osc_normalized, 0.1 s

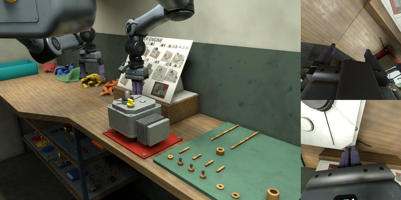R 513 -47 145, 0 0 -100, 15 99 1, 9. L 590 229 193, 0 0 -100, 0 -100 0, 94. Base. Camera -512 -499 521, 88 34 -34, 34 -94 -4

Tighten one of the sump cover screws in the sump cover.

[0.000, 0.003, 0.000, 0.000, 0.000, 0.064, 0.50, 0.000, 0.000, 0.000, 0.000, 0.000, 0.000, -1.00, 0.000, 0.000, 0.000]
